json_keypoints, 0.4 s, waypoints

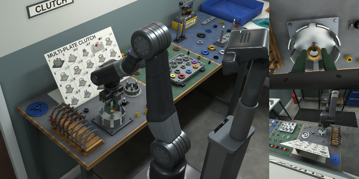R 436 -47 941, 0 0 -100, 2 -100 0, 33. Base. Camera -395 713 1945, 53 -58 -62, -73 -69 2
{"arm": {"points": [435.9, -47.0, 1060.7, 435.8, -20.8, 940.6, 436.8, -73.4, 940.7]}, "base": [0.0, 0.0, 0.000]}

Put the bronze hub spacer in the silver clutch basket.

{"arm": {"points": [436.8, -48.2, 1040.6, 436.2, -38.5, 920.6, 436.6, -58.5, 920.7]}, "base": [0.0, -0.1, 0.000]}
